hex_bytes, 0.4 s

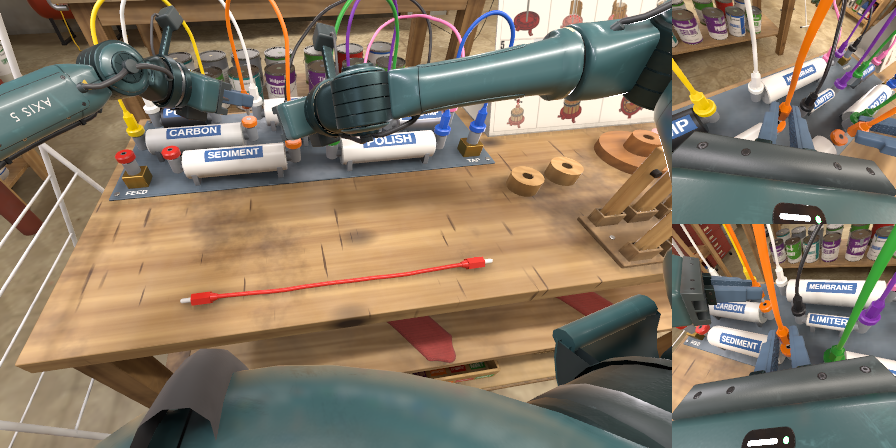R -72 270 480, -48 50 72, 83 1 55, 16. L -171 270 549, 51 51 69, 81 -2 -59, 16. Base. Head -20 48. Camera 382, 0 74 67, 100 0 0

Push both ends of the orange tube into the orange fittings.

7A67FF82F800800800FFF79D7D9833800800800FFF800800800800800
